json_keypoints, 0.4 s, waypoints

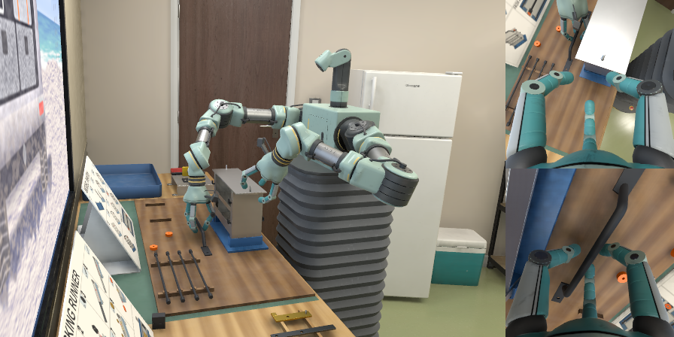R 540 3 43, 0 14 -99, 100 0 0, 31, tips 0 -24 146, 20 11 147, -21 12 147. L 403 219 240, 22 -62 -75, -69 -64 33, 56, tips 0 36 146, 31 -18 146, -31 -18 147. Base. Camera 831 1426 611, -31 -92 -23, -95 31 4
{"right": {"points": [539.6, -13.4, 162.1, 514.2, 3.5, 43.2, 565.5, 3.5, 43.3], "thumb": [0.0, -24.3, 146.3], "index": [20.1, 11.3, 146.8], "middle": [-20.7, 11.5, 146.6]}, "left": {"points": [377.4, 293.9, 330.9, 377.0, 194.9, 253.0, 429.9, 243.8, 227.9], "thumb": [0.0, 36.5, 146.4], "index": [31.0, -18.0, 146.4], "middle": [-31.2, -18.1, 146.5]}, "base": [0.0, 0.0, 0.000]}

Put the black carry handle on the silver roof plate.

{"right": {"points": [539.7, -13.3, 162.2, 521.1, 3.5, 43.3, 558.8, 3.6, 43.4], "thumb": [0.0, -18.0, 146.3], "index": [12.6, 7.4, 146.8], "middle": [-13.5, 8.5, 146.7]}, "left": {"points": [377.5, 294.0, 330.7, 376.9, 194.9, 253.0, 430.1, 244.0, 227.8], "thumb": [0.0, 36.6, 146.1], "index": [31.1, -18.2, 146.5], "middle": [-31.5, -18.3, 146.6]}, "base": [0.0, -0.2, 0.000]}
